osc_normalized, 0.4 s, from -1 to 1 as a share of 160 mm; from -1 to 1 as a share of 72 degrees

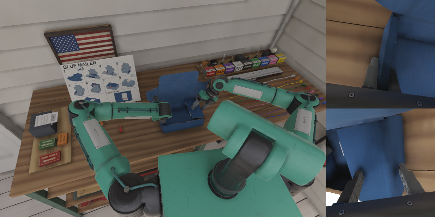R 569 -129 89, -3 44 -90, 12 -89 -44, 62. L 567 103 23, 43 5 -90, 13 -99 1, 10. Base. Camera -65 179 893, 63 -10 -77, -13 -99 2

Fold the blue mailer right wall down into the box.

[-0.001, 0.009, -0.007, -0.004, 0.000, -0.003, -0.13, 0.000, 0.000, 0.000, 0.000, 0.000, 0.000, 0.83, 0.000, 0.000, 0.000]
